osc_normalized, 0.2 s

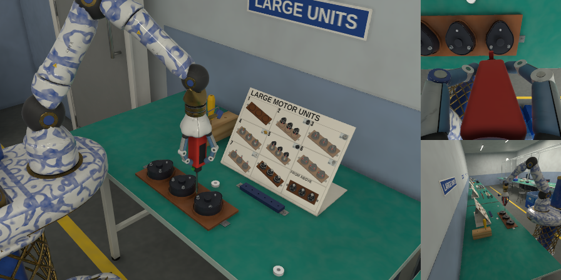R 364 -290 202, 0 0 -100, -52 -85 0, 39, tips 0 -28 145, 27 15 145, -19 14 145. Base. Camera -312 -1050 871, 60 62 -51, 72 -69 1

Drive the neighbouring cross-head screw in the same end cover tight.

[0.035, 0.012, -0.051, 0.002, -0.019, -0.002, 0.66, 0.000, 0.000, 0.000, 0.000, 0.000, 0.000, 0.000, 0.000, 0.000, 0.000, 0.000, 0.000]
